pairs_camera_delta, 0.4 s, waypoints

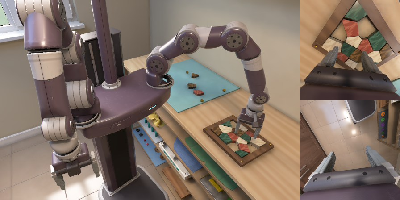R -220 243 644, 3 79 61, 92 -26 30, 94. L 457 155 980, 2 80 61, -88 -27 38, 73. Base. Camera 1645, -2 -80 -60

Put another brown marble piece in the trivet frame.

R: position x=+0 y=+0 z=+0 | L: position x=-30 y=-66 z=+48 rotation rx=-0.2 ry=-2.9 rz=-2.4 | base forward=+0 left=+0 turn_left=+0.0
